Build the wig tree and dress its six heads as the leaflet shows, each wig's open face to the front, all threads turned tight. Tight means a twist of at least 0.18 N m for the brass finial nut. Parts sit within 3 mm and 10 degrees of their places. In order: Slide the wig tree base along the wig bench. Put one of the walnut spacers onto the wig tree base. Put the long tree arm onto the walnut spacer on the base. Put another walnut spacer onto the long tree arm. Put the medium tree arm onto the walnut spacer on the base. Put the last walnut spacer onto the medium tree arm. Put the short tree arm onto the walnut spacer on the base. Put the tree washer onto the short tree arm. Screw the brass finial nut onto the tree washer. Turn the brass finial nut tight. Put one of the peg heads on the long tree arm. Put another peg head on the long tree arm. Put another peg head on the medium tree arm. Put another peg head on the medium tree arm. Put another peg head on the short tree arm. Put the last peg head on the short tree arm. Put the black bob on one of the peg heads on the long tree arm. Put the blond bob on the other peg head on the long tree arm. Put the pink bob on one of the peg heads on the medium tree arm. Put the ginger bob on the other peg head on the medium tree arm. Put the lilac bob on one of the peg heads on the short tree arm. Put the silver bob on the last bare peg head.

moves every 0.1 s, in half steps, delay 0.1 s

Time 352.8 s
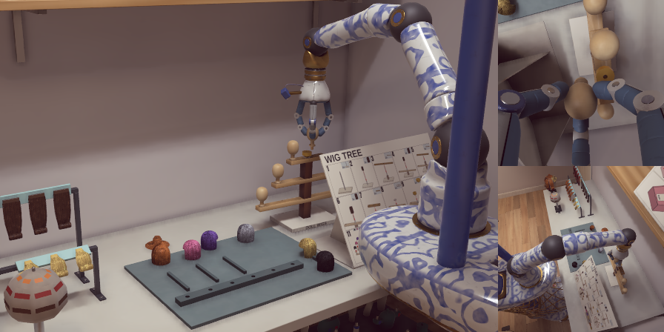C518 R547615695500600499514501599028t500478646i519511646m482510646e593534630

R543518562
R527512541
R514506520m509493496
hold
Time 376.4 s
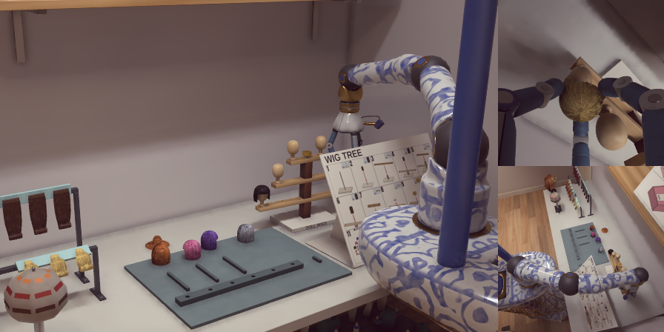C518 R574642720501600501430501428042t500471647i525514647m475514647e612567649

R502532501
R500532500
R500530500
R500528500
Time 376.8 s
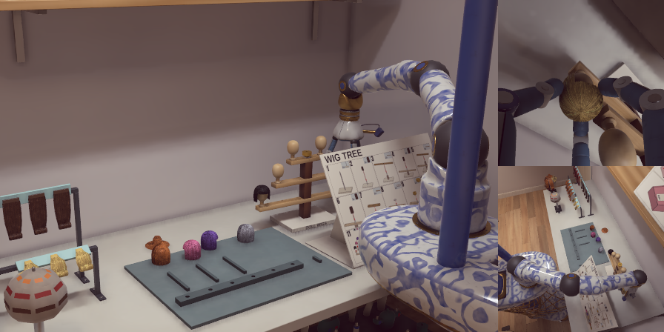C518 R575649720500600500430500428042t500471647i525514647m475514647e613570650

R500524500
R501516498
R500508500
R500502500
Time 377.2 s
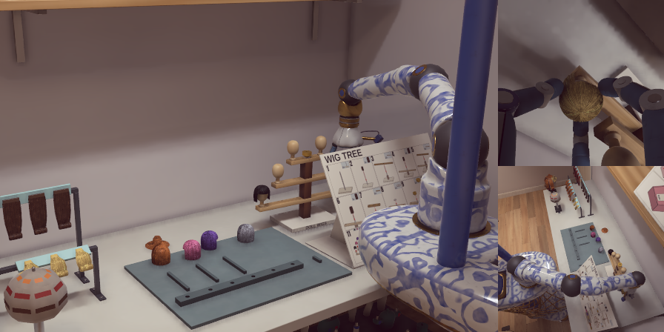C518 R575654720500600500430500428042t500471647i525514647m475514647e612572650

hold
hold
Rt500504499i495498499m504497499
Rt500501500i498499500m502499500
Rt500499500i501500500m499500500
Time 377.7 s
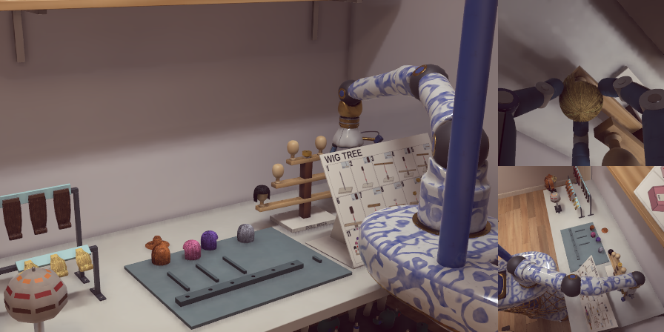C518 R575654720500600500430500428042t500471647i525514647m475514647e612573650

Rt500499500i501500500m499501500
Rt500498500i502501500m498501500
Rt500497500i502501500m498501500
Rt500494500i505503500m495503500
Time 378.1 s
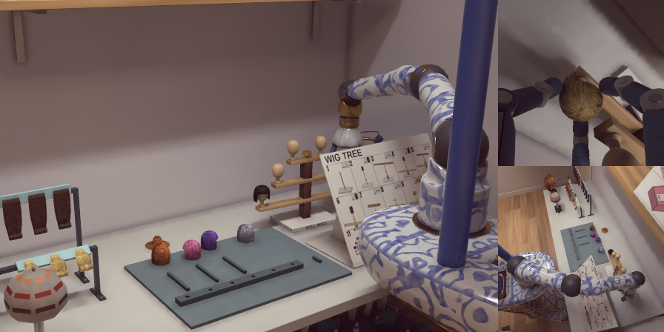C518 R575654720500600500430500428045t500470647i526515647m474515647e612573650

hold
Rm497502499
Ri501501499
hold
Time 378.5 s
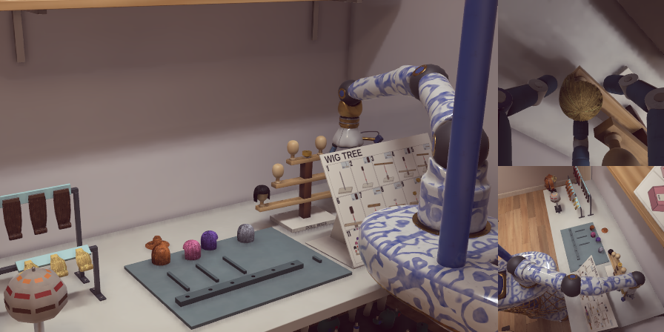C518 R575654720500600500430500428055t500464647i530517647m470517647e612573650

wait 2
R500478500
R500452500
R496426499500506500500
R493408495500514500500
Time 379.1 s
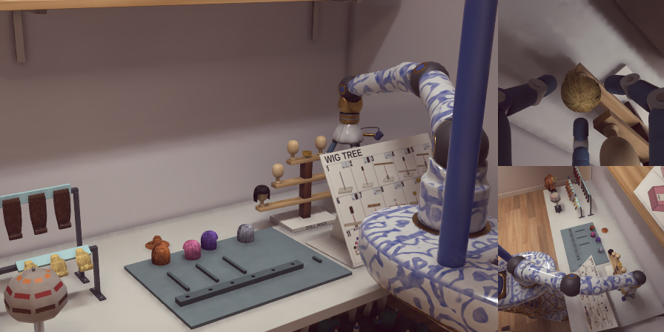C518 R575649720500600500430500428056t500464647i531518646m469518646e613570650

R488394491500522500500
R482392486498530499500e485454483
R465404474498544499500e483454483
R451422462500554500500e482450480
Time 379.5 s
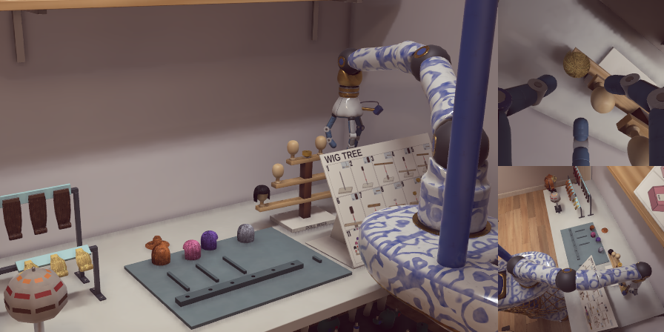C518 R573631718500600501422500437056t500464647i531518646m469518646e611559646

R440442451500560500500e481450478
R431462445498564499500
R427480444498564499500
R425488443500564500500
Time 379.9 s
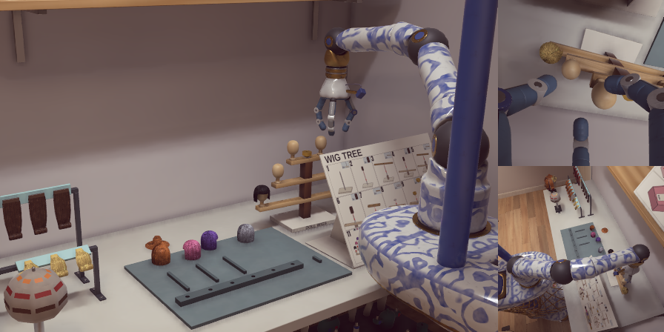C518 R562616710500600501404500473056t500463647i531518646m469518646e606549642

R426494441499564502500
R424498441499564502500
R424498441499564502500
R422498440500564500500e460484482
